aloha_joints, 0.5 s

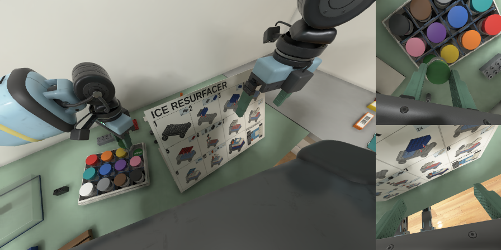R joints 16 131 30 131 126 -72 51, 366 -280 244, 0 0 -100, 0 -100 0, 110. L joints 116 27 -84 103 -91 102 26, 473 112 107, -8 11 -99, 76 65 1, 37. Torso joints 344. Base. Camera 205 -25 476, 57 -20 -80, -33 -95 0
[2.026, 0.480, -1.460, 1.803, -1.588, 1.777, 0.457, 0.34, 0.288, 2.280, 0.515, 2.280, 2.208, -1.260, 0.887, 1.00, 0.344, 0.000, 0.000, 0.000]

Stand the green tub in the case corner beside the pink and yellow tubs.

[2.018, 0.435, -1.460, 1.776, -1.590, 1.769, 0.513, 0.29, 0.288, 2.279, 0.514, 2.280, 2.207, -1.260, 0.886, 1.00, 0.344, 0.000, 0.000, 0.000]
